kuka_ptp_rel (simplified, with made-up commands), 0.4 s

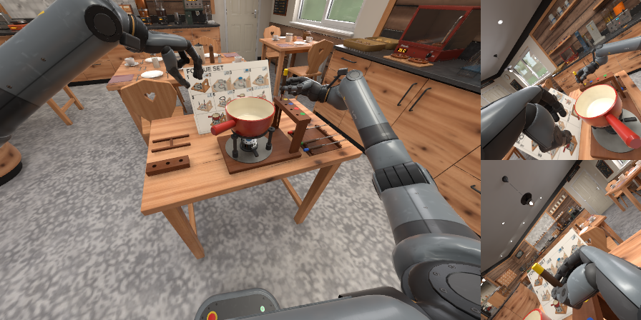R joints 49 48 -9 60 118 -56 25, 755 -272 1039, 6 100 -7, 100 -6 0, 9, tips 17 31 123, 24 57 124, 6 57 125, -14 43 56. L joints 75 62 -41 104 91 -59 10, 630 61 1125, 21 -26 -94, -61 72 -34, 26, tips 17 -25 123, 25 -68 125, 6 -68 124, -13 -40 67. Torso joints 530. Base. Camera 131 -11 1286, 70 -9 -71, -13 -99 0

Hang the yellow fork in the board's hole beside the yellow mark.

R: PTP_REL {A1 -1.02, A2 -1.48, A3 0.65, A4 -1.47, A5 0.03, A6 -0.39, A7 -2.64}
R: GRIP(0.0)
L: GRIP(25.8)
